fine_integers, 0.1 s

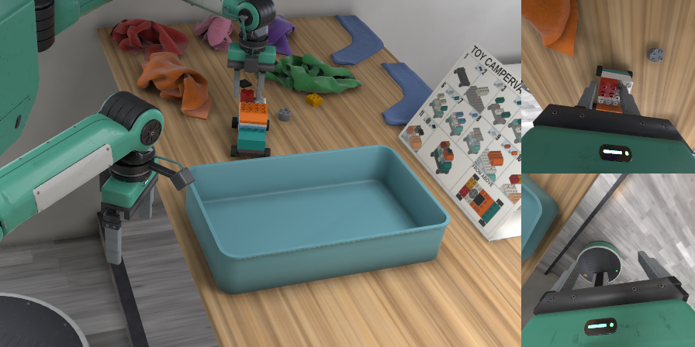R 506 -204 225, 0 0 -100, 0 -100 0, 110. L 492 528 103, 0 -1 -100, 96 29 0, 44. Base. Camera 891 -1080 1025, -17 80 -57, 96 27 10
50634,-20417,22546,31406,-6,-48,11000,49204,52784,10341,18728,25127,-162,4414,0,0,0

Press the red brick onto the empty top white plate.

50559,-20384,22630,31405,-6,-29,11000,49131,52786,10379,18716,25108,-229,4964,4,7,3
